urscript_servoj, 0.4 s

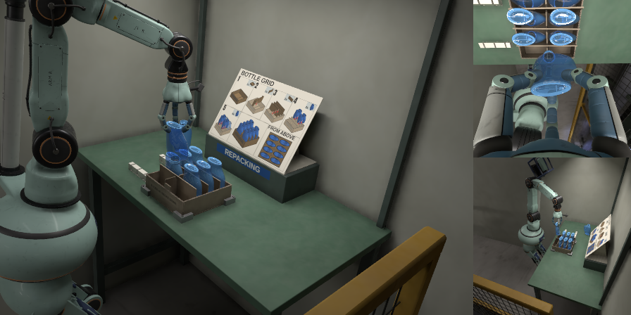R joints 20 -11 116 2 66 99, 310 -113 288, 1 -2 -100, -50 -87 1, 38, tips 0 -26 145, 22 13 146, -25 14 146. Torso joints 268. Base. Camera -447 -1148 805, 64 64 -43, 74 -67 10
servoj([0.3531, -0.1897, 2.0214, 0.0348, 1.1558, 1.7274])
rq_move(188)
set_thumb([0.000, -0.026, 0.145])
set_index([0.022, 0.013, 0.146])
set_middle([-0.025, 0.014, 0.146])
set_torso([0.268])
set_base([0.000, 0.000, 0.0000])

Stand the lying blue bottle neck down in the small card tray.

servoj([0.1386, -0.2119, 2.1278, 0.0192, 1.0769, 1.9459])
rq_move(214)
set_thumb([0.000, -0.023, 0.144])
set_index([0.014, 0.012, 0.144])
set_middle([-0.016, 0.010, 0.143])
